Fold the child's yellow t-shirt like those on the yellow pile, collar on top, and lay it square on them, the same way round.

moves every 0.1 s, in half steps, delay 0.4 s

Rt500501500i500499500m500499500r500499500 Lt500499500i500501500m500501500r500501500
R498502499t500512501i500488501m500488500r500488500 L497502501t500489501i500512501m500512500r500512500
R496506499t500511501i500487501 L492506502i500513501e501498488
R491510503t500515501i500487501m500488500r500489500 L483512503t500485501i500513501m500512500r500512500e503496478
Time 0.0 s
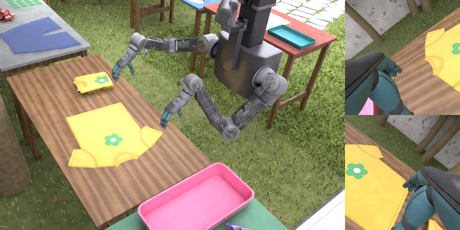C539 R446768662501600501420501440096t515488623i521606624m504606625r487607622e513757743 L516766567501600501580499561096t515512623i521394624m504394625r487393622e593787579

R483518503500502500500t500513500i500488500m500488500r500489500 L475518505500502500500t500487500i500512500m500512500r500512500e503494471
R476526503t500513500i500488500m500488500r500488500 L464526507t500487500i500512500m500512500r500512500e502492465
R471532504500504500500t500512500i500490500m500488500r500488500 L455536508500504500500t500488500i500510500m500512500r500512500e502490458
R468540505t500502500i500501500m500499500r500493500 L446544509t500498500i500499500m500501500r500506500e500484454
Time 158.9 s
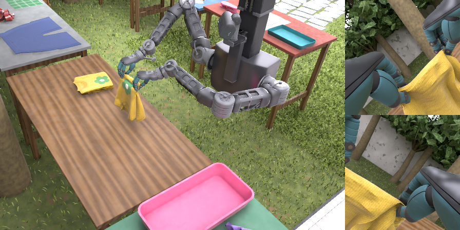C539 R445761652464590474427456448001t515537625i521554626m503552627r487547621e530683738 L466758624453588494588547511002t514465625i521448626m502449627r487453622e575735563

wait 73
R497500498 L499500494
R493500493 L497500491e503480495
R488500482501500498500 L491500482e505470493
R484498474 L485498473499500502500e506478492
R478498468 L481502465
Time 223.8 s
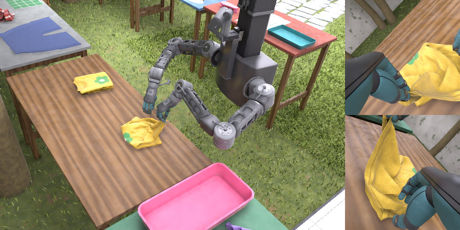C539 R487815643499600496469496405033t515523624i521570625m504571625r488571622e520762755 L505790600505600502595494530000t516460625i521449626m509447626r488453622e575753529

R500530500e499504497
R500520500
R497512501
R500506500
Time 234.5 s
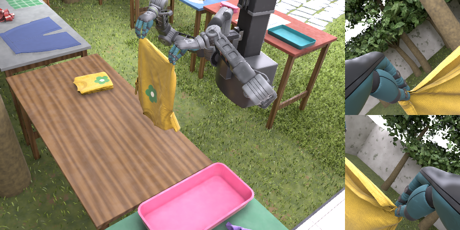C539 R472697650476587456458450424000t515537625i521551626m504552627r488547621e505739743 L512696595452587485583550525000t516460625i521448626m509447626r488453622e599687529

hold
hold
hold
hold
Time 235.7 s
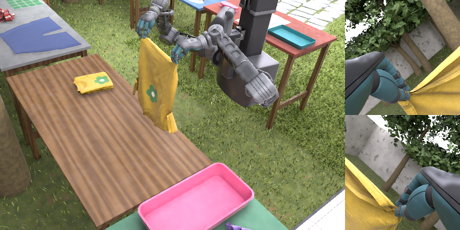C539 R476696651477587456459450424000t515537625i521551626m504552627r488547621e508739745 L517696596452587484582550527000t516460625i521448626m509447626r488453622e606687533

B457496517
R497498498499500502500 B472498511
B488499505
hold
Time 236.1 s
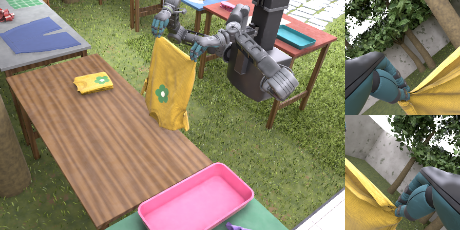C539 R496697657480587455464450421000t515537625i521551626m504552627r488547621e521739752 L540696605454587481581550532000t516460625i521448626m509447626r488453622e632687547

hold
hold
hold
R502500501
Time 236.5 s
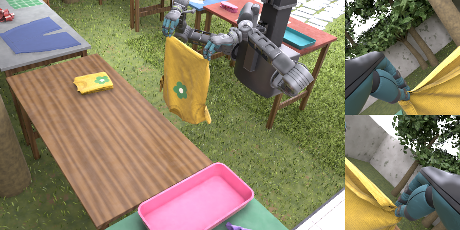C539 R507697660481587454467450420000t515537625i521551626m504552627r488547621e529739756 L553696610454587480579550535000t516460625i521448626m509447626r488453622e648687555

hold
hold
hold
hold
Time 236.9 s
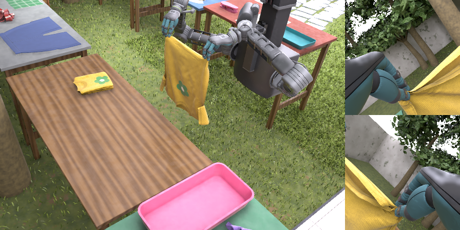C539 R506697659481587454467450420000t515537625i521551626m504552627r488547621e528739756 L552696609454587480579550535000t516460625i521448626m509447626r488453622e647687555

hold
hold
hold
hold
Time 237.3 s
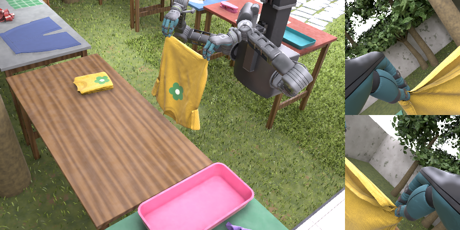C539 R506697660481587454467450420000t515537625i521551626m504552627r488547621e529739756 L552696609454587480579550535000t516460625i521448626m509447626r488453622e647687555

hold
hold
hold
hold
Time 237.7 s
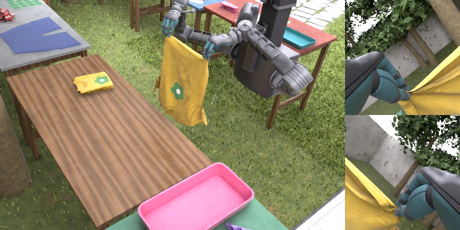C539 R506697660481587454467450420000t515537625i521551626m504552627r488547621e529739756 L552696609454587480579550535000t516460625i521448626m509447626r488453622e647687555

hold
hold
hold
hold
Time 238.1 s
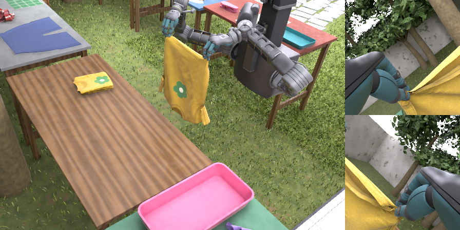C539 R506697660481587454467450420000t515537625i521551626m504552627r488547621e529739756 L552696609454587480579550535000t516460625i521448626m509447626r488453622e647687555

hold
hold
hold
hold
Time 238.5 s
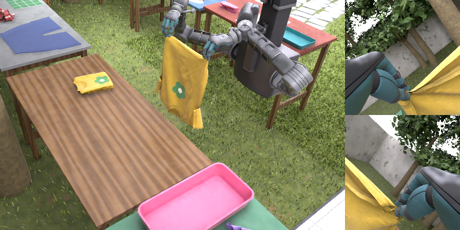C539 R506697660481587454467450420000t515537625i521551626m504552627r488547621e529739756 L552696609454587480579550535000t516460625i521448626m509447626r488453622e647687555

hold
hold
hold
hold
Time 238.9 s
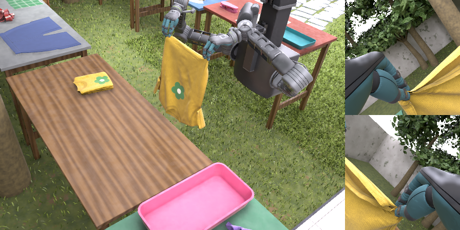C539 R506697660481587454467450420000t515537625i521551626m504552627r488547621e529739756 L552696609454587480579550535000t516460625i521448626m509447626r488453622e647687555

hold
hold
hold
hold
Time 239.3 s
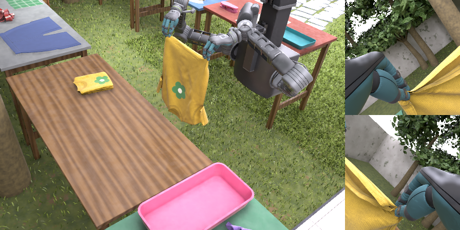C539 R506697660481587454467450420000t515537625i521551626m504552627r488547621e529739756 L552696609454587480579550535000t516460625i521448626m509447626r488453622e647687555

hold
hold
hold
hold
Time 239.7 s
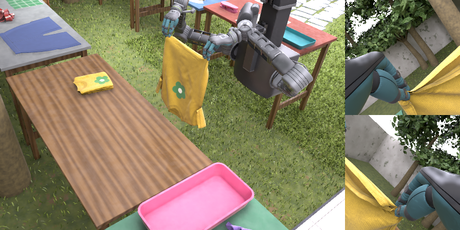C539 R506697660481587454467450420000t515537625i521551626m504552627r488547621e529739756 L552696609454587480579550535000t516460625i521448626m509447626r488453622e647687555

hold
hold
hold
hold
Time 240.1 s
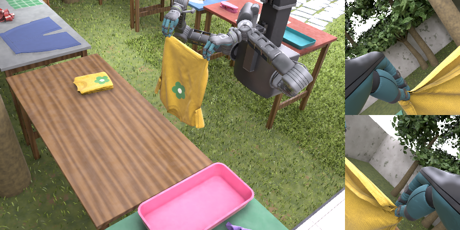C539 R506697660481587454467450420000t515537625i521551626m504552627r488547621e529739756 L552696609454587480579550535000t516460625i521448626m509447626r488453622e647687555

hold
hold
hold
hold
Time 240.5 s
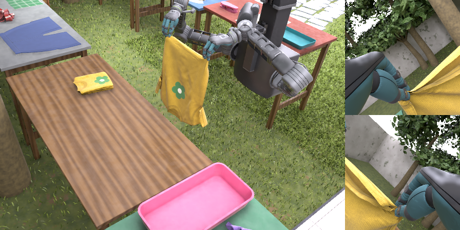C539 R506697660481587454467450420000t515537625i521551626m504552627r488547621e529739756 L552696609454587480579550535000t516460625i521448626m509447626r488453622e647687555

hold
hold
hold
hold
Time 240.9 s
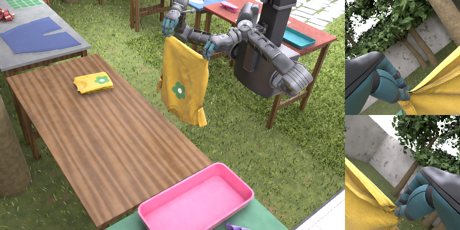C539 R506697660481587454467450420000t515537625i521551626m504552627r488547621e529739756 L552696609454587480579550535000t516460625i521448626m509447626r488453622e647687555

hold
hold
hold
hold
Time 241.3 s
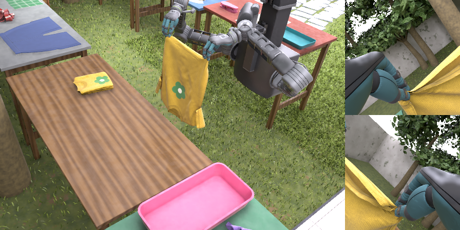C539 R506697660481587454467450420000t515537625i521551626m504552627r488547621e529739756 L552696609454587480579550535000t516460625i521448626m509447626r488453622e647687555

hold
hold
hold
hold
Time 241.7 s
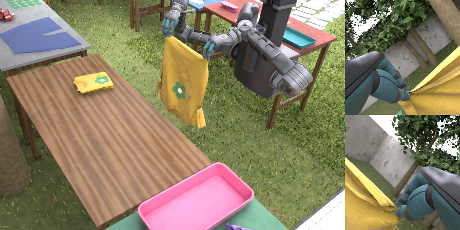C539 R506697660481587454467450420000t515537625i521551626m504552627r488547621e529739756 L552696609454587480579550535000t516460625i521448626m509447626r488453622e647687555

hold
hold
hold
hold
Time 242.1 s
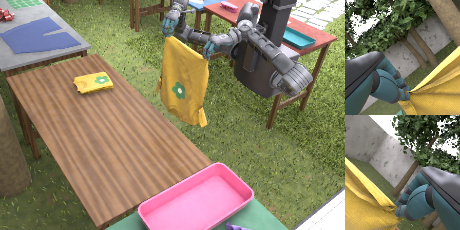C539 R506697660481587454467450420000t515537625i521551626m504552627r488547621e529739756 L552696609454587480579550535000t516460625i521448626m509447626r488453622e647687555

hold
hold
hold
hold
hold
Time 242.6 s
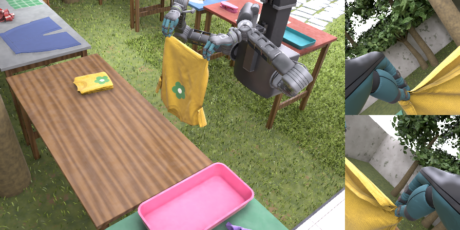C539 R506697660481587454467450420000t515537625i521551626m504552627r488547621e529739756 L552696609454587480579550535000t516460625i521448626m509447626r488453622e647687555

hold
hold
hold
hold
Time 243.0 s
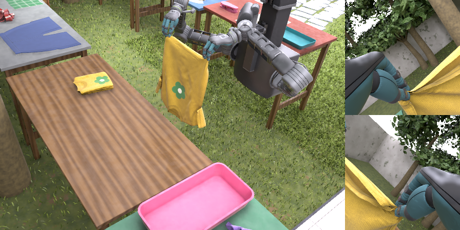C539 R506697660481587454467450420000t515537625i521551626m504552627r488547621e529739756 L552696609454587480579550535000t516460625i521448626m509447626r488453622e647687555

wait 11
R506502499 L502502497
R511506498503500499500 L506506492501500498500
R521512495504502498500 L510512485502502497500
R529516493505502496500 L514518480502504494500
R535522492507504497500 L518522478503504492500
R536526493507504497500 L518524478503502492500
R532528493507504497500 L515526479503502492500
R526528494508502496500 L512530482503504492500
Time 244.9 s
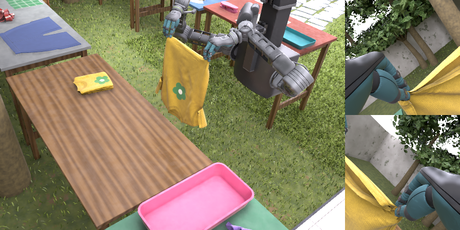C539 R509698659481587455466451419000t515537625i521551626m504552627r488547621e529739756 L553697608455587481580549535000t516460625i521448626m509447626r488453622e648688553

R520530492509502497500 L510530485504504491500
R515532493509502497500 L508532488504502491500
R511532495509502497500 L507532493504502491500
R508534496509502494500 L506534495504502491500
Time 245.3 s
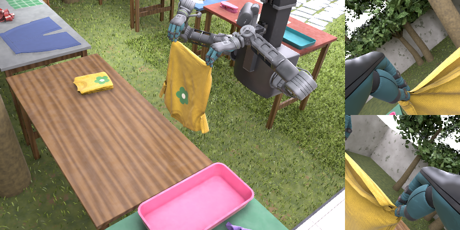C539 R516703658482590459463455418000t515537625i521551626m504552627r488547621e529739757 L557702603459590483583544534000t516460625i521449626m509447626r488453622e652693549

R506536495509504494500 L506536495504504491500e510510492
R506538495511504495500 L506538495504504491500
R505536496509502497500 L505536496504502491500
R502534497508502496500 L504534498504502491500
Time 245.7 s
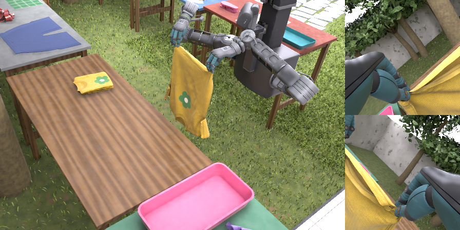C539 R519709657483592466461462416000t515537625i521551626m504552627r488547621e529739757 L559709601465593486587538533000t516460625i521449626m509447626r488453622e654696546

R500524500505502496500 L502526501
R500516500504500498500 L502516501501500496500
hold
L500502500
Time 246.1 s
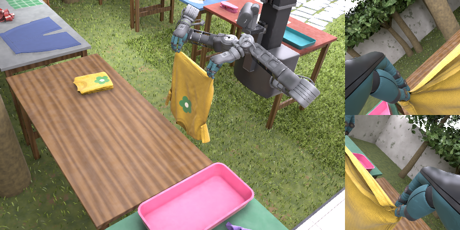C539 R520717656486595472458469415000t515537625i521551626m504552627r488547621e529740757 L560716600471595490590531532000t516460625i521449626m509447626r488453622e655699545

R500500500
hold
hold
B502500500
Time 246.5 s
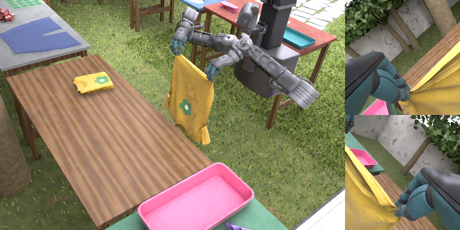C539 R520721656488596475457472414000t515537625i521551626m504552627r488547621e529741757 L561720600474596491591528532000t516460625i521449626m509447626r488453622e655700544

B511500500
B525501500
B541503500
B553504500
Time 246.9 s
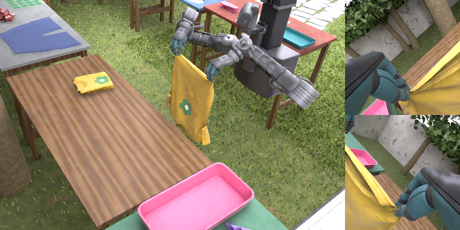C539 R521721656488596475457472414000t515537625i521551626m504552627r488547621e529741757 L561720600474596491591528532000t516460625i521449626m509447626r488453622e655700544

B560504500
B561504500
B557504500
B548503500
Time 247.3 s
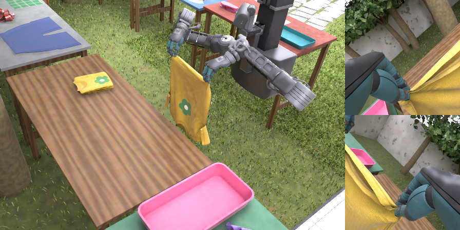C539 R514721651488596475457472414000t515537625i521551626m504552627r488547621e522741752 L554721595474596491591527532000t516460625i521449626m509447626r488453622e648700539

B535502500
B518501500
hold
hold
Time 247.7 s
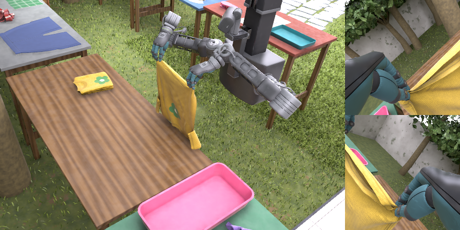C539 R494721636488596475457472414000t515537625i521551626m504552627r488547621e503741737 L534720580474596491591528532000t516460625i521449626m509447626r488453622e628700524

hold
hold
hold
hold
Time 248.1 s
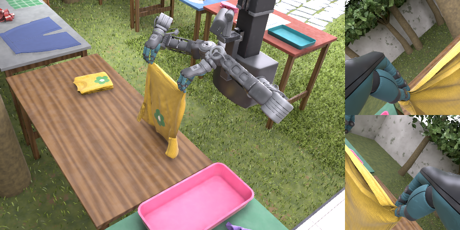C539 R486721630488596475457472414000t515537625i521551626m504552627r488547621e495741731 L526720574474596491591528532000t516460625i521449626m509447626r488453622e620700518

hold
hold
hold
hold
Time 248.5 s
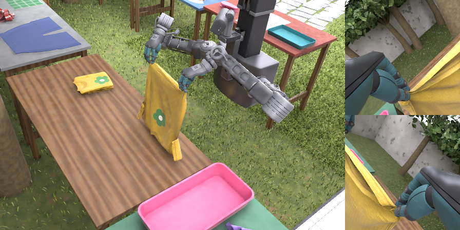C539 R486721630488596475457472414000t515537625i521551626m504552627r488547621e495741732 L527720574474596491591528532000t516460625i521449626m509447626r488453622e621700519

B495500500
B484499500
B470498500
B456497500
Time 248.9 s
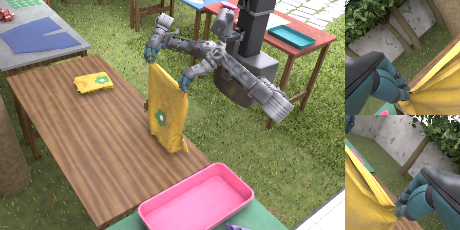C539 R486721630488596475457472414000t515537625i521551626m504552627r488547621e495741732 L527720574474596491591528532000t516460625i521449626m509447626r488453622e621700518

B445496500
B438496500
B437496500
B440496500
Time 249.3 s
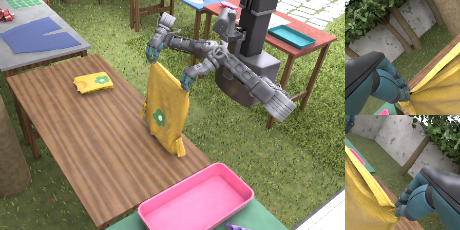C539 R490721633488596475457472414000t515537625i521551626m504552627r488547621e500741735 L531720577474596491591528532000t516460625i521449626m509447626r488453622e625700522

B447497500
B458497499
B472498499
B487499500
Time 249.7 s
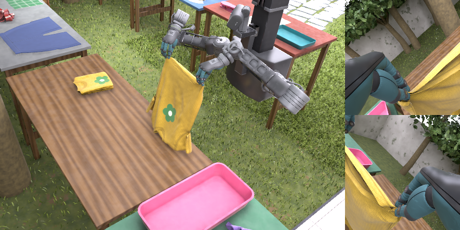C539 R510721648488596475457472414000t515537625i521551626m504552627r488547621e519741749 L551720593474596491591527532000t516460625i521449626m509447626r488453622e644700536

hold
hold
hold
hold
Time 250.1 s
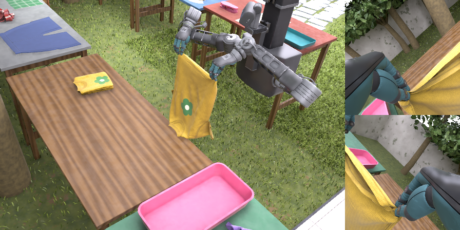C539 R525721660488596475457472414000t515537625i521551626m504552627r488547621e534741761 L565721604474596491591527532000t516460625i521449626m509447626r488453622e659700548

hold
hold
hold
hold
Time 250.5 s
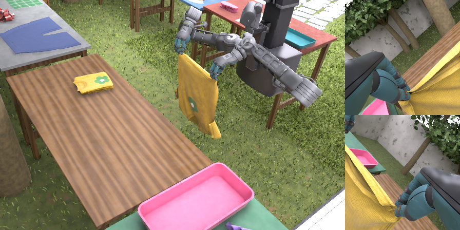C539 R525721660488596475457472414000t515537625i521551626m504552627r488547621e534741761 L565720604474596491591528532000t516460625i521449626m509447626r488453622e659700548

R500508500 L500508500501500498500
R498518499503500499500 L498518499
R498532499507500497500 L498532499501500496500
R498542496508500496500 L498542499502500494500
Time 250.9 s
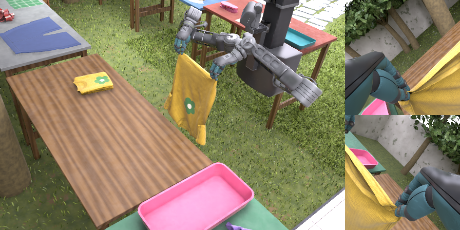C539 R525721660488596475457472414000t515537625i521551626m504552627r488547621e534741761 L565720604474596491591528532000t516460625i521449626m509447626r488453622e659700548

R498548496508500496500 L497546498503500492500
R497548498507500497500 L498548496503500492500
R497546498507500497500 L498548496503500492500
R497548498507500497500 L498548499503500492500
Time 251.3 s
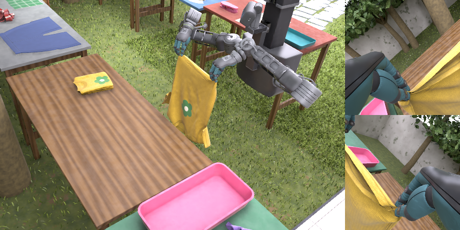C539 R525725660488597477457474414000t515537625i521551626m504552627r488547621e535742762 L565724604475597491591526532000t516460625i521449626m509447626r488453622e659702547

R497548498508500496500 L497548498503500492500e495510497
R497546498507500497500 L497546498503500492500
R498536496507500497500 L497536498502500494500
R499526497 L498524499501500496500
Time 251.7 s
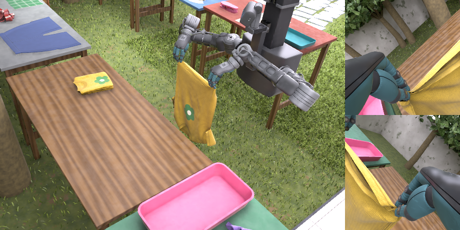C539 R525734659491598482456480413000t515537625i521551626m504552627r488547621e536744764 L565734604481598493592520532000t516460625i521449626m509447626r488453622e657705546

L500512500
R500504500
hold
hold
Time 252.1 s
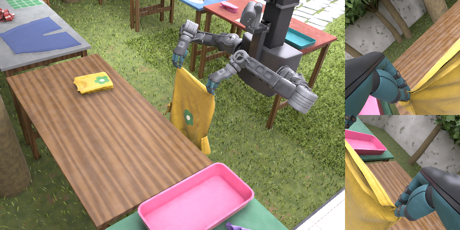C539 R524744659493599487456485412000t515537625i521551626m504552627r488547621e537746765 L565743603486599495593515533000t516460625i521449626m509447626r488453622e656708545

hold
hold
hold
L499498497
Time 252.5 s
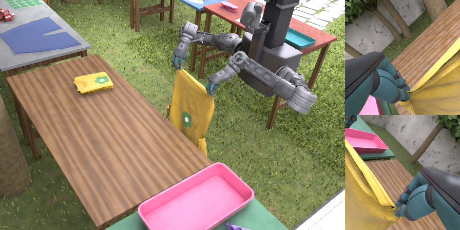C539 R524745659494599487456486412000t515537625i521551626m504551627r488547621e537747765 L565745603487599495593514533000t516460625i521449626m509447626r488453622e656708545

hold
hold
hold
hold
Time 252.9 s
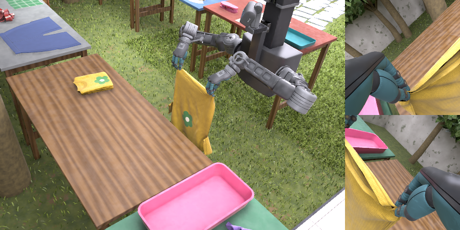C539 R524745659494599487456486412000t515537625i521551626m504551627r488547621e537747765 L565745603487599495593514533000t516460625i521449626m509447626r488453622e656708545

hold
hold
B504501500
B514501500
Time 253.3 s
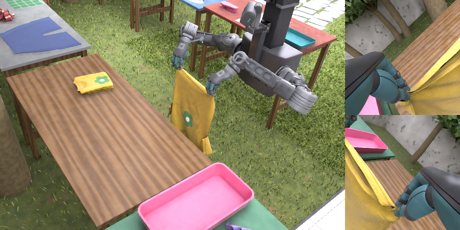C539 R524745659494599487456486412000t515537625i521551626m504551627r488547621e537747765 L564744603487599495593514533000t516460625i521449626m509447626r488453622e656708545

B528502500
B543503500
B554503500
R497498498 B561504500
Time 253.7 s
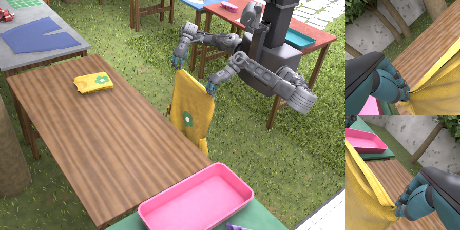C539 R524745659494599487456486412000t515537625i521551626m504551627r488547621e537747765 L564744603487599495593514533000t516460625i521449626m509447626r488453622e656708545

B563505500
B562504500
B556503500
B546503500
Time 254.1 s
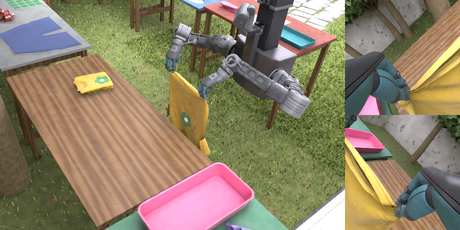C539 R512745649494599487455486412000t515537625i521551626m504551627r488547621e524747756 L552744593487599495593514533000t516460625i521449626m509447626r488453622e643708536

B531502500
hold
hold
hold
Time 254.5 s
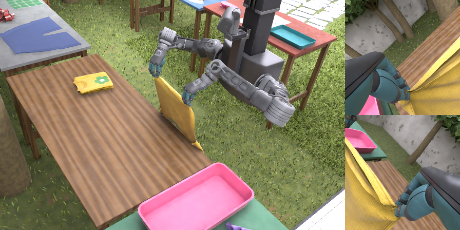C539 R491745634493599487456486412000t515537625i521551626m504551627r488547621e504746740 L531744578487599495593514533000t516460625i521449626m509447626r488453622e623708520

hold
L497498498500500500500
hold
hold
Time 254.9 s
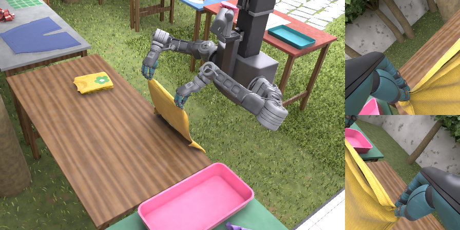C539 R485745629494599487456486412000t515537625i521551626m504551627r488547621e498746735 L525744573487599495593514533000t516460625i521449626m509447626r488453622e617708516

hold
hold
hold
hold
